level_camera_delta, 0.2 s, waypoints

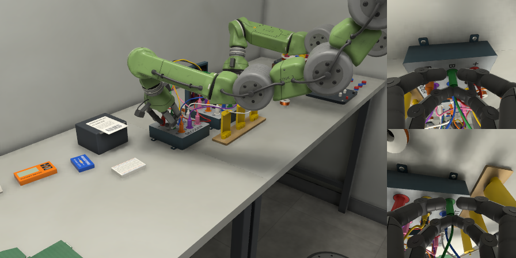R 146 486 1281, -11 89 -44, 91 -9 -41, 12, tips 18 -14 131, 18 14 130, -18 6 144, -18 -5 144. L -78 487 1064, 23 88 42, -74 -12 66, 12, tips 18 14 131, 18 -14 130, -18 -2 143, -18 9 144. Base. Camera 560, 0 43 90, 100 0 0

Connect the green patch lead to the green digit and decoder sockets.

R498500501501500498500t500500499i500500500m500484492r500517494 L498502504498500500501t500501499i500500500m500506494r500481492 B500500500
